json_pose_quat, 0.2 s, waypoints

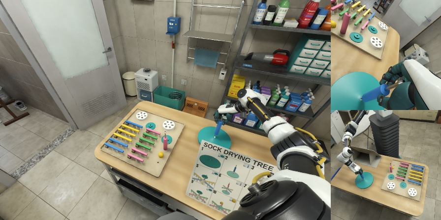R 404 -613 173, 1 1 -100, 91 42 1, 17, tips 15 31 124, 24 63 125, 6 62 125, -10 42 56, -22 42 51. Base. Head -30 42. Camera 63 -49 790, 64 -37 -67, -50 -87 0
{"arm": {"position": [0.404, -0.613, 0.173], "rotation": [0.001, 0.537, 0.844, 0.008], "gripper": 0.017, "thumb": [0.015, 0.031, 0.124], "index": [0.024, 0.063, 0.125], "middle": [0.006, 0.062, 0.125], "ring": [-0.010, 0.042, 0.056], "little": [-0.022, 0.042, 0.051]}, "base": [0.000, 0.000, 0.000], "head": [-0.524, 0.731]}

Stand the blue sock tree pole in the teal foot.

{"arm": {"position": [0.404, -0.613, 0.157], "rotation": [0.002, 0.536, 0.844, 0.008], "gripper": 0.002, "thumb": [0.017, 0.051, 0.117], "index": [0.022, 0.053, 0.122], "middle": [0.006, 0.052, 0.121], "ring": [-0.010, 0.042, 0.057], "little": [-0.021, 0.042, 0.051]}}
